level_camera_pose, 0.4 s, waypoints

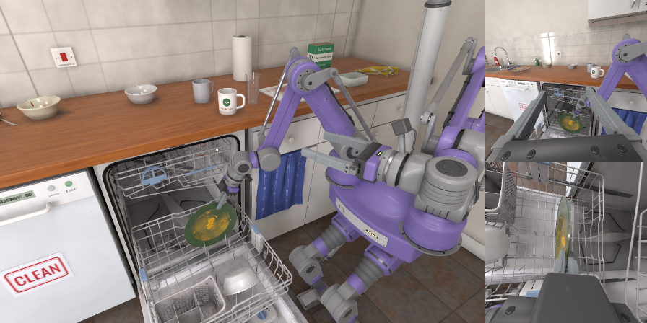R -105 778 848, -42 91 1, -40 -19 90, 4. L 167 300 523, -72 7 69, 69 -4 72, 80. Camera 1382, 0 55 84, 100 1 0
R474694462458591501460481590004 L542575381428507569569496572080

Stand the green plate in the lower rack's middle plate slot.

R474705462457590501460481590000
